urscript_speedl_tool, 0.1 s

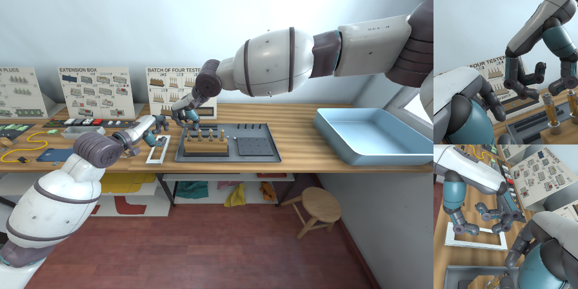R -127 390 490, 0 100 1, -87 0 49, 5, tips 24 40 133, 27 76 135, 8 54 92. L -218 411 472, 40 80 45, -7 51 -85, 10, tips 24 -36 133, 26 -80 135, 9 -54 92. Base. Head 0 45. Camera 546, 0 71 71, 100 0 0

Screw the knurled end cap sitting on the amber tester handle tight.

speedl(in_tool([0.000, -0.001, 0.003, 0.01, -0.01, -0.98]), a=5) # right
rq_move(245) # right
set_thumb([0.000, 0.000, 0.000]) # right
set_index([0.000, 0.000, 0.000]) # right
set_middle([0.000, 0.000, 0.000]) # right
speedl(in_tool([0.000, 0.000, 0.000, 0.00, 0.00, 0.00]), a=5) # left
rq_move(233) # left
set_thumb([0.000, 0.000, 0.000]) # left
set_index([0.000, 0.000, 0.000]) # left
set_middle([0.000, 0.000, 0.000]) # left
set_base([0.000, 0.000, 0.00])
set_head([0.00, 0.00])
